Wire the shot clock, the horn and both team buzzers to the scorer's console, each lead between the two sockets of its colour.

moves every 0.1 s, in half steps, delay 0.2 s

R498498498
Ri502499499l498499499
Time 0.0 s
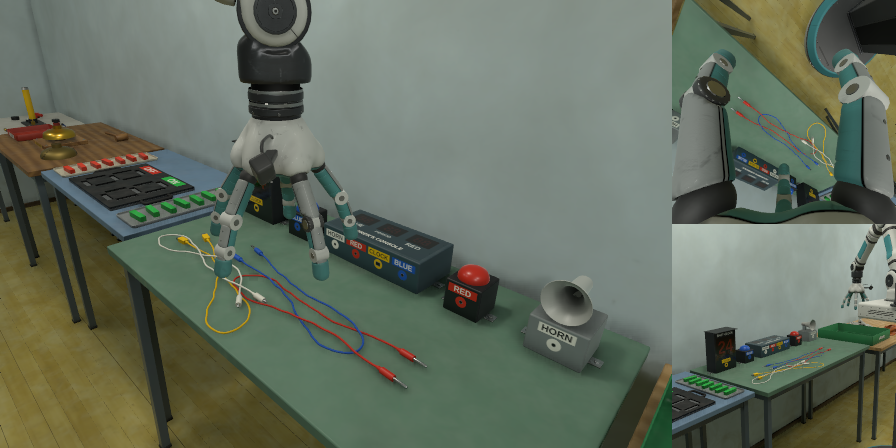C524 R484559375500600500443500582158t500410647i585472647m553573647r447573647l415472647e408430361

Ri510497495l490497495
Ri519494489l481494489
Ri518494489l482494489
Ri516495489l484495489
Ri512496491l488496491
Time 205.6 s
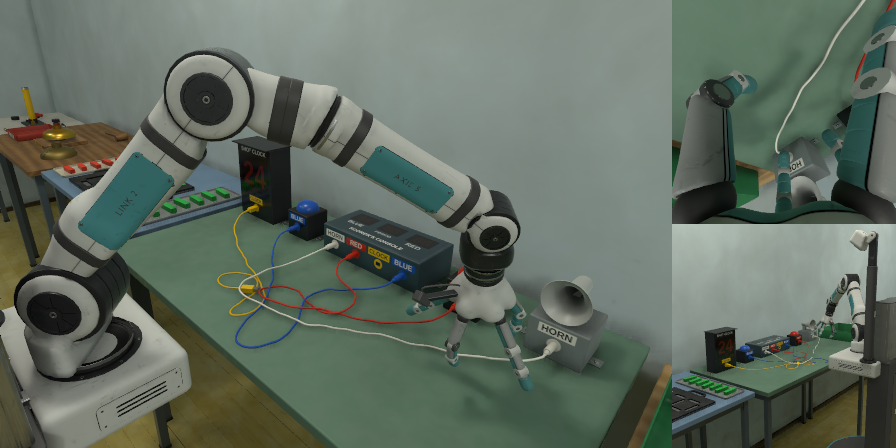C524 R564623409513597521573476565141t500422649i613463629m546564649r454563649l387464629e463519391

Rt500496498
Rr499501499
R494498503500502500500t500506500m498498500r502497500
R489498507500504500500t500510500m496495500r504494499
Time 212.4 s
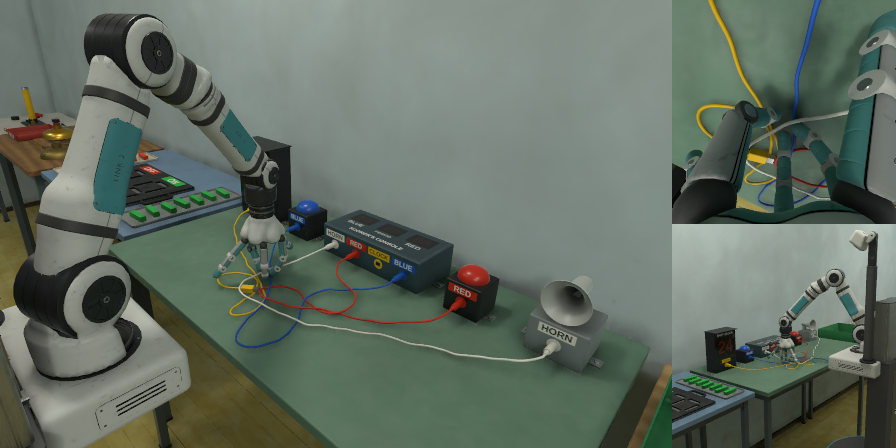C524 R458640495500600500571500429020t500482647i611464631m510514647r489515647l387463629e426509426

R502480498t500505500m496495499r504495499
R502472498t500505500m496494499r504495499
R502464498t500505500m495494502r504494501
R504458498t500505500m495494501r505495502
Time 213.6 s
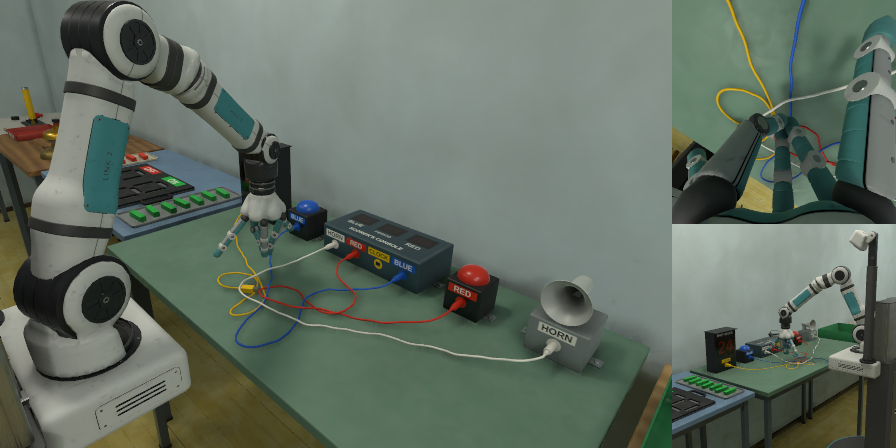C524 R459625495500600500571500429000t500493647i608465634m506504650r494504651l389464631e422506418

Rt500503497i502499498m495497497r505496497l503501503
Ri501500499l501500500
Rt500504498i499500500m495496497l499500499
Rt500505498i497501502m494495497r506495497l499500499
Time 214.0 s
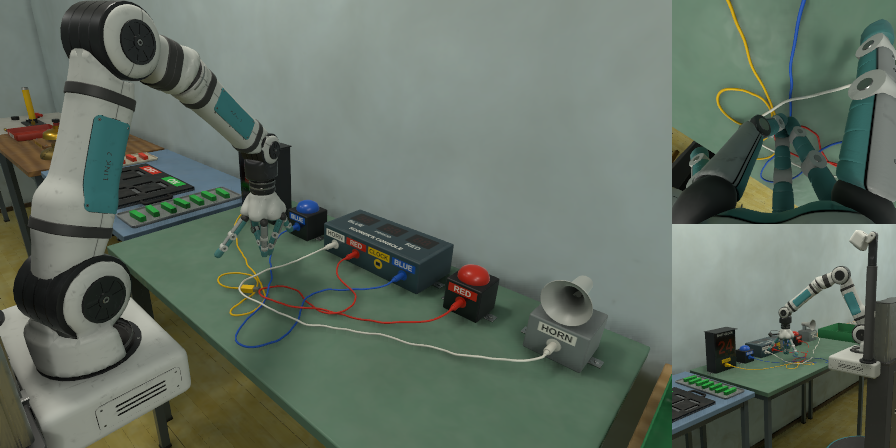C524 R459625495500600500571500429000t500493647i608465634m506504650r494504651l392465634e422506418

Rt500504498m495496497r505496497l496499497
R500504498t500498499i501500499m498501499r502500499
R500510498t500489499i505498496m504509498r496508498l493498494
R498516496t500485499i507498495m507512496r496509494l494498494
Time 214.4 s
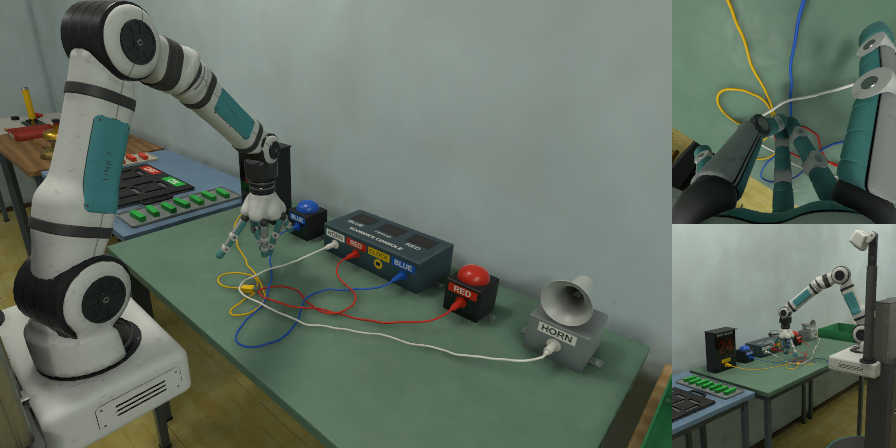C524 R459625495500600500571500429000t500493647i605466635m506504650r493504651l394466635e423506419

R498520496t500487500i506498495m505510496r493513497l496499496
R498524496m507511498l497499497
R498524498m504507500r496507501l498499498
R498522498
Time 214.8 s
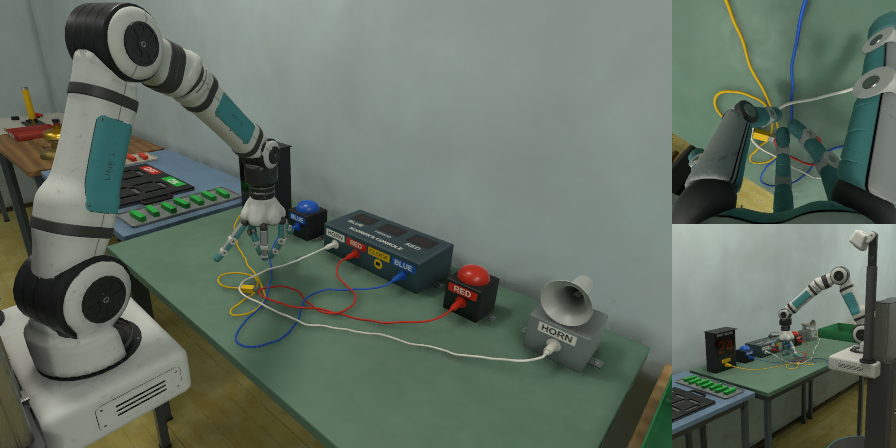C524 R459630495500600500571500429020t500479646i612464630m510512646r489513646l390465632e423507421

R498522498r501501500l497499497
R498522496m500501500l497499497
R498520498
R498518498t500501500
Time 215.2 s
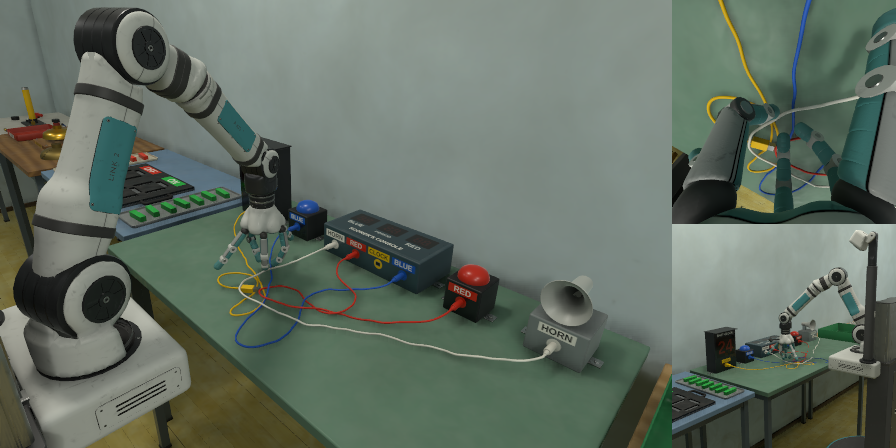C524 R458635495500600500571500429029t500477647i613463629m513518646r487518647l389464631e425508423

R500516498
R500512498
R500506498
hold
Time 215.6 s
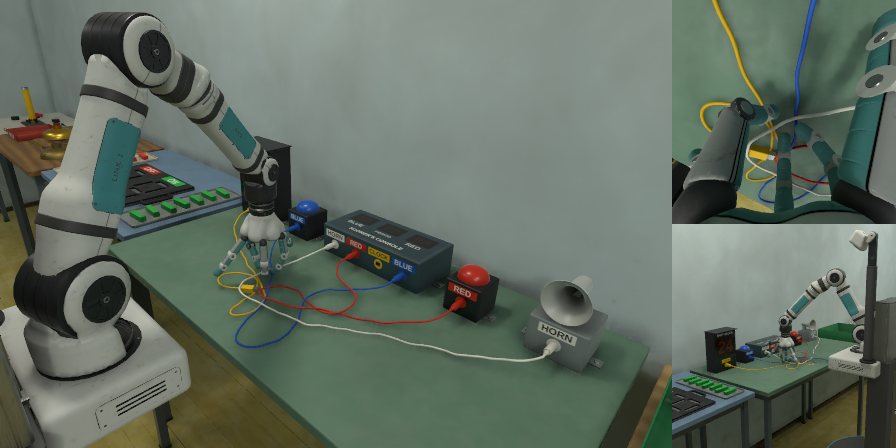C524 R458639495500600500571500429028t500478647i613463629m513518646r487518647l389464631e426509426

hold
Rt500502500m499498500r501498500l498499498
Rt500505500m497496500r503495500
hold
Rt500505500m497496500r503495500
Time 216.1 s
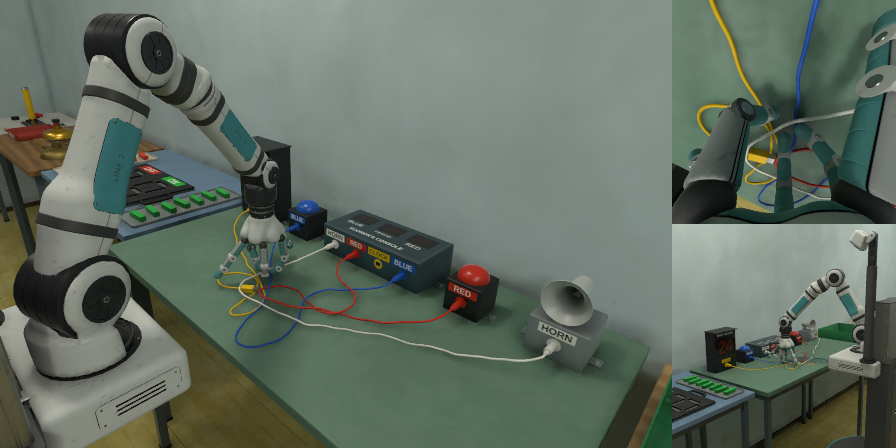C524 R458640495500600500571500429026t500479647i613463629m513517646r488517647l389464631e426509426

Rt500505500m497496500r504495500
Rt500505500m497496500r504495500
Rt500505500m497496500r504495499
Rt500505500m497496500r504495499
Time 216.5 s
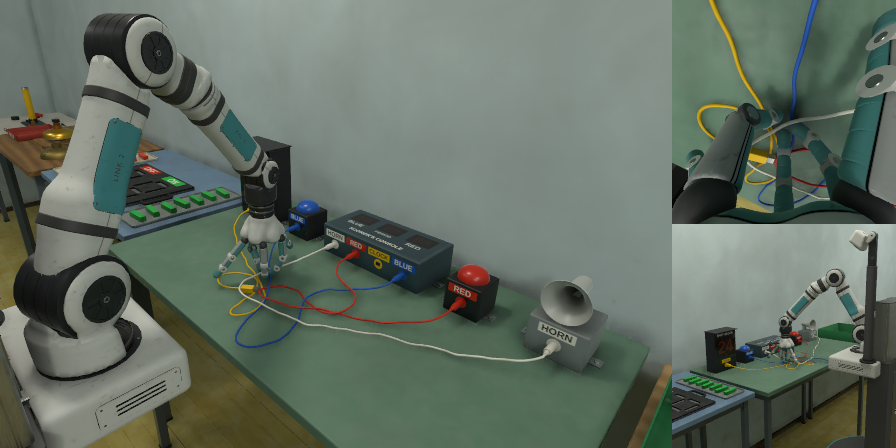C524 R458640495500600500571500429014t500486647i613463629m509513647r492512647l387463629e426509426

Rt500505500m497495500r504494501
Rt500505500m496495500r504494502
Rt500507499m495494501r506493500
Rt500508498m494493500r506493497
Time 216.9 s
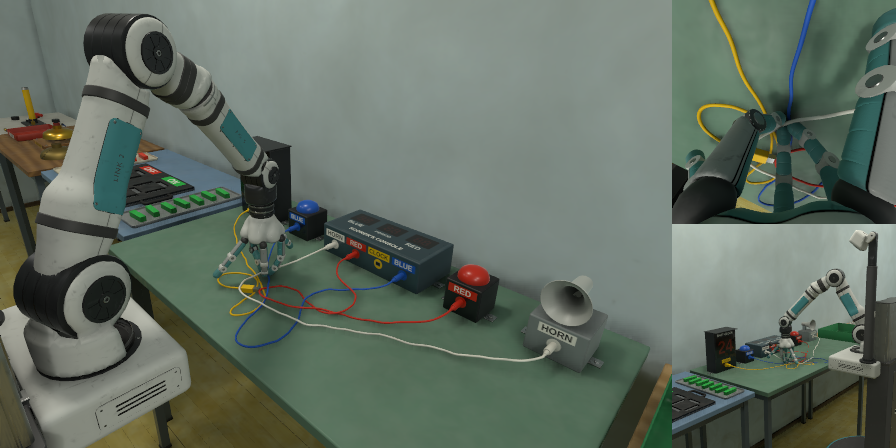C524 R458640495500600500571500429005t500490648i613463629m507509648r494507649l387463629e426509426

Rt500509498m493492498
Rt500505497r504496498
Rt500510494i499500501r506493496
Rt500514492i495502504m492490495r508490494l503501502
